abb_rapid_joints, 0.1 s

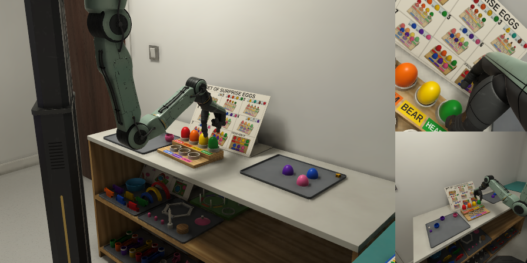R joints -28 4 116 4 -83 -5, 507 267 888, 0 1 -100, 83 56 1, 42, tips 19 14 148, 19 97 149, 8 52 88, -13 48 78. Torso joints 668. Camera 45 -1455 1468, 21 93 -31, 97 -23 -1
MoveAbsJ [-28.4,4.0,116.0,3.7,-82.8,-5.1], vmax, fine, tool0;
g_MoveTo 41.7;
Set_thumb [19.5,13.8,148.4];
Set_index [19.3,97.2,149.4];
Set_middle [7.5,52.0,88.2];
Set_ring [-13.2,48.1,78.4];
Set_torso [668.1];

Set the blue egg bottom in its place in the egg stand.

MoveAbsJ [-34.5,5.1,115.5,1.2,-83.6,-2.0], vmax, fine, tool0;
g_MoveTo 41.8;
Set_thumb [19.5,14.2,148.5];
Set_index [19.3,97.4,149.4];
Set_middle [7.7,52.3,89.9];
Set_ring [-13.3,48.3,79.1];
